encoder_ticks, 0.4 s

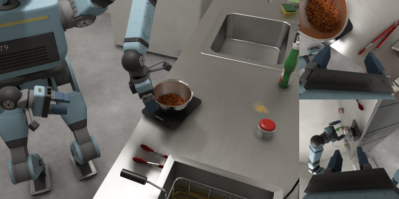R joints 77 26 -78 110 -103 30 -85, 531 100 205, 17 93 -34, -6 -34 -94, 42. L joints -37 144 21 109 105 -59 124, 580 395 164, 16 29 -95, 96 -25 9, 94. Torso joints 278. Camera 1401 62 956, -69 28 -67, 38 92 -1
2926,2338,1157,3294,874,2384,1075,42,1631,3691,2287,3289,3239,1382,3456,94,278

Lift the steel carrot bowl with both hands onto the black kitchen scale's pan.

2927,2338,1157,3293,875,2384,1075,42,1521,3639,2398,3251,3216,1267,3647,94,277
